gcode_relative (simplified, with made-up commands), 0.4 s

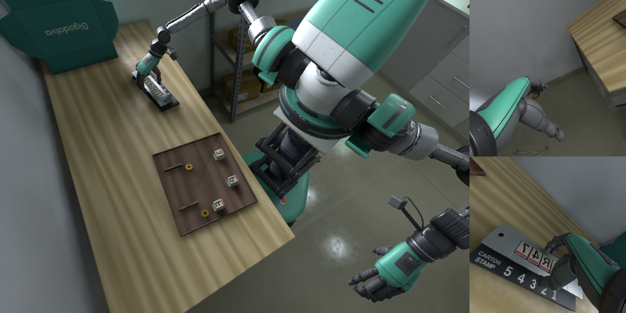R 385 -612 49, 4 0 -100, 100 -6 4, 55, tips 15 11 124, 23 81 125, 6 81 125, -10 43 56, -22 42 51. L 383 416 176, 0 -1 -100, -100 1 0, 96, tips 15 12 123, 21 -106 124, 4 -106 125, -13 -107 122, -28 -104 102. Base. Camera 697 163 786, -40 -30 -86, -72 69 9

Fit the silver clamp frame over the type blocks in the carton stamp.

T1 G91 G1 X0.7 Y0.1 Z-9.0 A0.0 B0.0 C0.0 S40.5
T1 M100 (thumb) -1.2 -1.0 0.9
